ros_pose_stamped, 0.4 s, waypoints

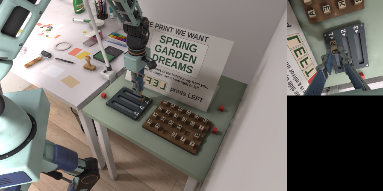R 422 261 77, 0 -1 -100, -71 -70 0, 17. Base. Camera 316 -364 673, 14 69 -71, 98 -21 -1
pose: {position: {x: 0.4216, y: 0.2611, z: 0.0768}, orientation: {x: 0.923, y: -0.386, z: 0.004, w: 0.004}}
gripper: {position: 0.0170}
base: {forward: 0.0000, left: 0.0000, turn_left: 0.000}

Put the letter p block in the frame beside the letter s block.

pose: {position: {x: 0.4196, y: 0.2647, z: 0.0738}, orientation: {x: 0.923, y: -0.386, z: 0.002, w: 0.003}}
gripper: {position: 0.0002}
base: {forward: -0.0001, left: 0.0001, turn_left: 0.000}
